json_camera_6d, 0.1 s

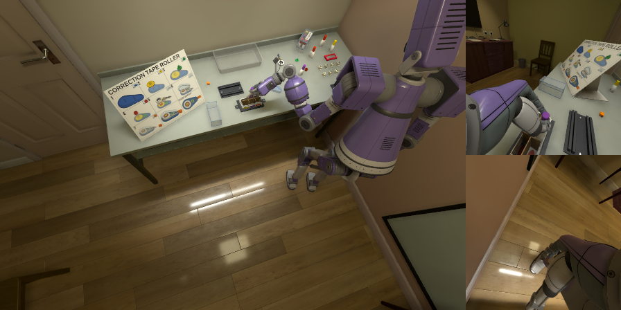R 898 34 1663, -20 -14 97, -8 99 13, 96, tips 15 -12 123, 21 106 124, 4 106 125, -13 107 122. L 111 -373 1234, -59 -6 81, 54 -77 34, 5, tips 15 -32 124, 16 -60 125, 6 -44 69, -10 -41 61. Base. Camera 1917, 5 -37 -93
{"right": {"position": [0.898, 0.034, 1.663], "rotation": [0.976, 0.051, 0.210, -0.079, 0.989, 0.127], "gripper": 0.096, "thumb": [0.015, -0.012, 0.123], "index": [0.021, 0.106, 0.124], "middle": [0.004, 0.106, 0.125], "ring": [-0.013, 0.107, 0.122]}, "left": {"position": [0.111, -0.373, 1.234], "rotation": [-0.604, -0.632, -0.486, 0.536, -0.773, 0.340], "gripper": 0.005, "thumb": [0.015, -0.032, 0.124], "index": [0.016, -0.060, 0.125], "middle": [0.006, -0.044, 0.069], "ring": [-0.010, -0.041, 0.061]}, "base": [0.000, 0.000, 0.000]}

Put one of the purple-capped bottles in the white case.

{"right": {"position": [0.898, 0.034, 1.663], "rotation": [0.976, 0.051, 0.210, -0.079, 0.989, 0.127], "gripper": 0.096, "thumb": [0.015, -0.012, 0.123], "index": [0.021, 0.106, 0.124], "middle": [0.004, 0.106, 0.125], "ring": [-0.013, 0.107, 0.122]}, "left": {"position": [0.113, -0.366, 1.234], "rotation": [-0.604, -0.632, -0.486, 0.535, -0.773, 0.340], "gripper": 0.000, "thumb": [0.015, -0.036, 0.123], "index": [0.016, -0.056, 0.124], "middle": [0.006, -0.043, 0.069], "ring": [-0.010, -0.041, 0.061]}, "base": [0.000, 0.000, 0.000]}
